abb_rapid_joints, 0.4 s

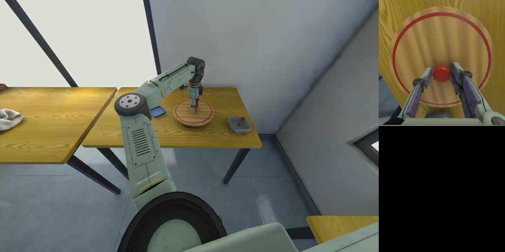R joints -18 96 89 72 -96 -93 64, 815 -195 88, 0 0 -100, 88 -48 0, 44. Torso joints 591. Base. Camera 233 -19 580, 65 -17 -74, -24 -97 0
MoveAbsJ [-17.9,96.3,88.6,72.1,-95.5,-93.3,64.1], vmax, fine, tool0;
g_MoveTo 44.2;
Set_torso [591.2];
Set_base [0.0,0.0,0.0];

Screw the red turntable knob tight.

MoveAbsJ [-17.9,97.5,90.2,72.0,-97.2,-92.1,6.7], vmax, fine, tool0;
Set_base [0.0,0.2,0.0];
